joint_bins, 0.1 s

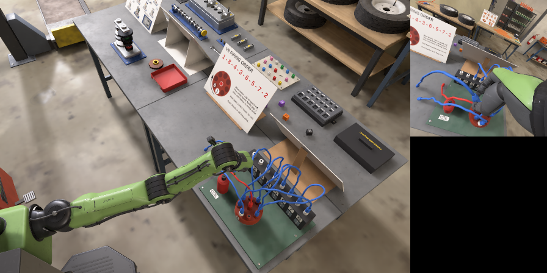R joints 104 90 49 -111 -10, 76 -787 1155, 13 16 -98, 17 -98 -14, 4, tips 16 34 124, 18 59 126, 7 45 62, -10 43 56. Torso joints 598. Base. Camera -417 -526 2113, 56 -17 -81, -28 -96 0

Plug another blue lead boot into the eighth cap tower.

147 135 128 129 125 0 128 128 128 128 128 128 128 128 128 128 128 128 128 128 128 128
